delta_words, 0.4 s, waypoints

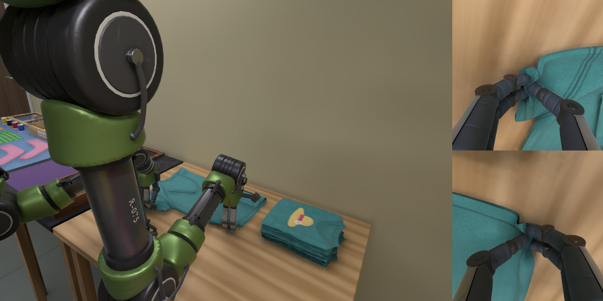R 33 541 701, 1 100 0, -20 0 -98, 0, tips 0 -6 141, 12 7 144, -12 7 144. L -247 538 796, 0 100 0, 32 0 95, 0, tips 0 7 146, 12 -5 147, -12 -5 146. Base. Camera 557, 1 38 93, 100 -3 0

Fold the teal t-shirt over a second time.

R left 8 up 8 near 14 tipleft 1t500514493i500486494m500487495 L left 8 up 8 near 13 cw 1 open 1t500474484i500521489m500519490
